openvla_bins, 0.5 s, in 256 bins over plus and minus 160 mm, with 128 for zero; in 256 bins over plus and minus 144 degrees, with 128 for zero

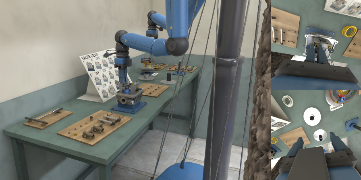R 128 -334 1810, 1 96 30, 60 -24 76, 94. L -67 -54 1269, 0 95 30, 41 -27 87, 14. Base. Camera 484, 0 -95 -30

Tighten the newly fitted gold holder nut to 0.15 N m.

128 128 128 128 128 128 255 121 128 131 128 92 117 38 128 128 128
